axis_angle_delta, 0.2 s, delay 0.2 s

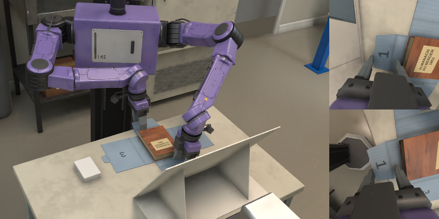R 335 92 15, 6 13 -99, 95 31 9, 58. L 560 225 15, 0 -11 -99, -95 -31 3, 58. Camera 1600 -55 1010, -80 15 -58, 11 99 10

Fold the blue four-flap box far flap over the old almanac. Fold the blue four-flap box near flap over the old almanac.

right position: 0.4 0.2 1.0; rotation: 0.67 0.36 0.65 11.2; gripper: 5.5
left position: -0.3 -0.3 0.9; rotation: -0.75 -0.14 0.64 11.4; gripper: 5.6
